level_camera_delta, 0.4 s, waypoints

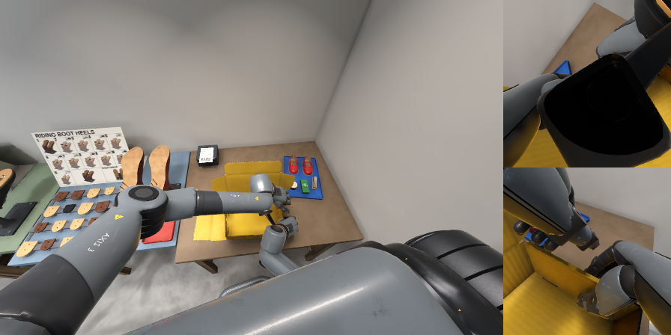R 142 768 288, -16 89 43, 97 6 24, 6, tips 16 36 123, 25 60 124, 6 57 124, -13 55 120. L 98 707 351, -19 96 19, -98 -16 -15, 0, tips 67 -95 79, 27 -81 105, 6 -85 111, -16 -79 106. Base. Head -17 52. Camera 805, 0 78 62, 100 0 0

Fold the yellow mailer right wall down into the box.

R500501501501498500494t500506498i500496499m500497499r500499500 L499517495500501500500t500499499i500500500m500500500r500500501 B500500500 E501500
